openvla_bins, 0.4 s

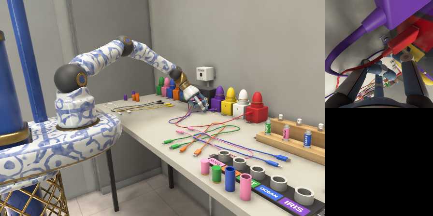R 220 11 1248, 59 81 -5, 68 -53 -52, 30, tips 0 28 102, 17 10 146, -18 10 147. Base. Camera 360, -7 -96 -26

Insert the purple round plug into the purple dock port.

122 118 125 129 93 133 54 128 128 128 128 128 128 128 128 128 128 128 128
